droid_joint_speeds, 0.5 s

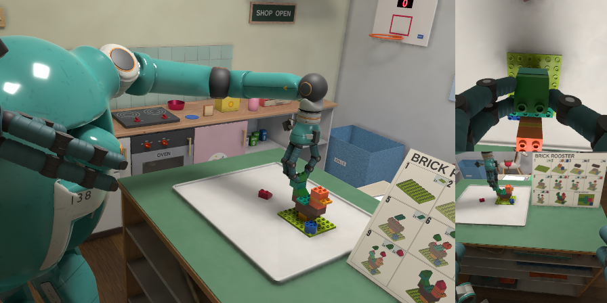R joints 31 61 50 128 -63 94 -94, 337 -285 413, 48 75 -46, 85 -53 2, 126, tips 0 -75 146, 12 74 147, -12 74 147. L joints 60 70 -32 87 -99 99 76, 510 390 126, 0 -5 -100, 63 78 -4, 25, tips 0 22 145, 12 -21 146, -12 -20 146. Torso joints 454. Base. Camera 614 -641 591, -27 89 -38, 95 31 6

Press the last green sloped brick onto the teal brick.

[0.00, 0.00, 0.00, 0.00, 0.00, 0.00, 0.00, 0.00, 0.000, 0.000, 0.000, 0.000, 0.000, 0.000, 0.000, 0.000, 0.000, -0.01, 0.01, -0.01, 0.02, -0.01, -0.02, 0.02, 0.92, 0.000, 0.000, 0.000, 0.000, 0.000, 0.000, 0.000, 0.000, 0.000, 0.000, 0.000, 0.000, 0.000]
